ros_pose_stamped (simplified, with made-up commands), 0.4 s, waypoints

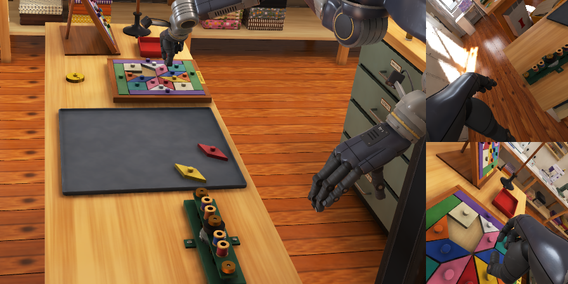R 457 -654 58, 0 -6 -100, 3 -100 6, 10, tips 18 29 107, 17 65 108, 7 44 71, -10 40 62, -21 39 57. L 335 346 252, 0 0 -100, -100 0 0, 96, tips 15 12 123, 21 -106 124, 4 -106 125, -13 -107 122, -28 -104 102. Base. Camera 812 1149 827, -25 -84 -49, -97 23 10
right_pose: {position: {x: 0.4568, y: -0.6543, z: 0.0577}, orientation: {x: 0.999, y: 0.016, z: -0.001, w: 0.031}}
right_gripper: {position: 0.0103}
right_thumb: {thumb_x: 0.0176, thumb_y: 0.0293, thumb_z: 0.1068}
right_index: {index_x: 0.0175, index_y: 0.0648, index_z: 0.1082}
right_middle: {middle_x: 0.0066, middle_y: 0.0442, middle_z: 0.0706}
right_ring: {ring_x: -0.0096, ring_y: 0.0396, ring_z: 0.0618}
right_little: {little_x: -0.0210, little_y: 0.0389, little_z: 0.0569}
left_pose: {position: {x: 0.3349, y: 0.3465, z: 0.2516}, orientation: {x: 0.707, y: -0.707, z: -0.001, w: 0.001}}
left_gripper: {position: 0.0960}
left_thumb: {thumb_x: 0.0150, thumb_y: 0.0120, thumb_z: 0.1231}
left_index: {index_x: 0.0211, index_y: -0.1057, index_z: 0.1242}
left_middle: {middle_x: 0.0040, middle_y: -0.1062, middle_z: 0.1253}
left_ring: {ring_x: -0.0126, ring_y: -0.1069, ring_z: 0.1215}
left_little: {little_x: -0.0282, little_y: -0.1044, little_z: 0.1022}
base: {forward: 0.0000, left: 0.0000, turn_left: 0.000}

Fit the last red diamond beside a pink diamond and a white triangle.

right_pose: {position: {x: 0.4413, y: -0.5044, z: 0.0613}, orientation: {x: 0.991, y: 0.129, z: 0.004, w: 0.030}}
right_gripper: {position: 0.0101}
right_thumb: {thumb_x: 0.0176, thumb_y: 0.0295, thumb_z: 0.1068}
right_index: {index_x: 0.0174, index_y: 0.0649, index_z: 0.1082}
right_middle: {middle_x: 0.0066, middle_y: 0.0439, middle_z: 0.0740}
right_ring: {ring_x: -0.0096, ring_y: 0.0398, ring_z: 0.0651}
right_little: {little_x: -0.0211, little_y: 0.0395, little_z: 0.0588}
left_pose: {position: {x: 0.3351, y: 0.3468, z: 0.2515}, orientation: {x: 0.707, y: -0.707, z: 0.000, w: 0.001}}
